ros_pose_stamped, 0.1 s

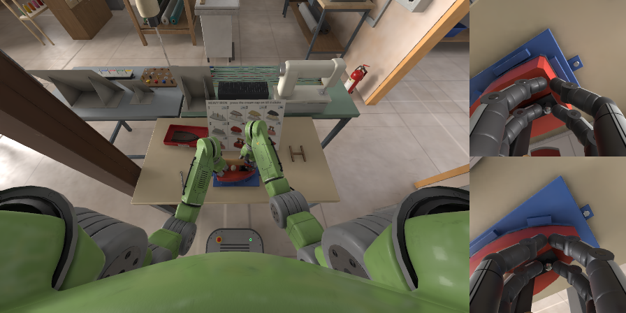R 472 -71 90, -9 6 -99, -53 -85 0, 0, tips 18 -7 147, 18 8 147, -18 13 147, -18 -14 147. L 441 82 89, 10 -6 -99, 52 85 0, 2, tips 18 9 146, 18 -9 146, -18 -14 147, -18 13 147. Base. Head 0 60. Camera 99 0 827, 50 0 -87, 0 -100 0
right_pose: {position: {x: 0.4717, y: -0.0707, z: 0.0897}, orientation: {x: -0.960, y: 0.274, z: 0.053, w: 0.016}}
right_gripper: {position: 0.0000}
right_thumb: {thumb_x: 0.0183, thumb_y: -0.0075, thumb_z: 0.1467}
right_index: {index_x: 0.0184, index_y: 0.0084, index_z: 0.1468}
right_middle: {middle_x: -0.0184, middle_y: 0.0132, middle_z: 0.1468}
right_ring: {ring_x: -0.0184, ring_y: -0.0144, ring_z: 0.1473}
left_pose: {position: {x: 0.4410, y: 0.0821, z: 0.0894}, orientation: {x: 0.272, y: 0.961, z: -0.015, w: 0.059}}
left_gripper: {position: 0.0017}
left_thumb: {thumb_x: 0.0182, thumb_y: 0.0089, thumb_z: 0.1463}
left_index: {index_x: 0.0184, index_y: -0.0088, index_z: 0.1464}
left_middle: {middle_x: -0.0184, middle_y: -0.0141, middle_z: 0.1472}
left_ring: {ring_x: -0.0184, ring_y: 0.0132, ring_z: 0.1470}
base: {forward: 0.0000, left: 0.0000, turn_left: 0.000}
head: {pan: 0.001, tilt: 1.049}

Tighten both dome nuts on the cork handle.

right_pose: {position: {x: 0.4707, y: -0.0710, z: 0.0880}, orientation: {x: -0.960, y: 0.274, z: 0.053, w: 0.014}}
right_gripper: {position: 0.0001}
right_thumb: {thumb_x: 0.0183, thumb_y: -0.0047, thumb_z: 0.1466}
right_index: {index_x: 0.0184, index_y: 0.0049, index_z: 0.1467}
right_middle: {middle_x: -0.0184, middle_y: 0.0137, middle_z: 0.1466}
right_ring: {ring_x: -0.0184, ring_y: -0.0081, ring_z: 0.1470}
left_pose: {position: {x: 0.4415, y: 0.0826, z: 0.0880}, orientation: {x: 0.271, y: 0.961, z: -0.015, w: 0.057}}
left_gripper: {position: 0.0000}
left_thumb: {thumb_x: 0.0182, thumb_y: 0.0049, thumb_z: 0.1463}
left_index: {index_x: 0.0184, index_y: -0.0050, index_z: 0.1465}
left_middle: {middle_x: -0.0184, middle_y: -0.0076, middle_z: 0.1462}
left_ring: {ring_x: -0.0184, ring_y: 0.0138, ring_z: 0.1467}
base: {forward: 0.0001, left: 0.0000, turn_left: 0.000}
head: {pan: 0.001, tilt: 1.047}
